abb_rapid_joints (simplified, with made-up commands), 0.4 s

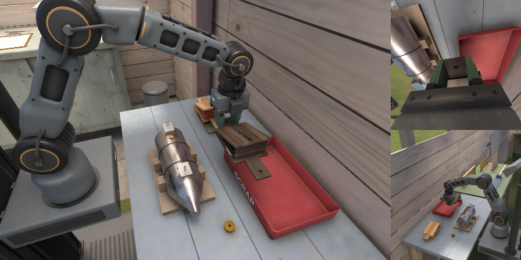R joints 5 24 90 2 66 85, 538 -38 173, 0 3 -100, 100 -1 -1, 38. Torso joints 429. Camera 290 -488 564, 24 73 -64, 95 -32 -1
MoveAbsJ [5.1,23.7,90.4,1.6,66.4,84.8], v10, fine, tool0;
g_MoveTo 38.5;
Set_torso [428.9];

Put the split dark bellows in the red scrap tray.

MoveAbsJ [8.5,40.7,70.2,1.5,69.1,82.1], v300, fine, tool0;
g_MoveTo 0.0;
